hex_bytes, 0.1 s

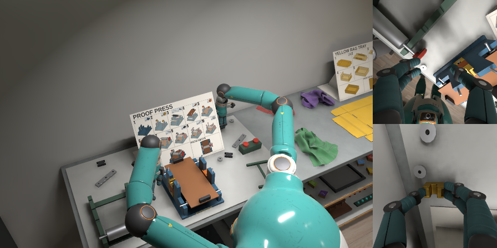R 164 1140 1421, -7 99 13, 43 15 -89, 34, tips 0 -26 145, 12 25 146, -12 25 147. L -126 1023 867, 0 100 0, 34 0 94, 57, tips 0 37 145, 12 -36 146, -12 -36 146. Base. Camera 1177, 0 63 78, 100 0 0

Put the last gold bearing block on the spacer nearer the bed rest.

800800800800800800A978007C68018008297FF8008307FF8B36F88378047F66168BB800800800800800800800800800800800800
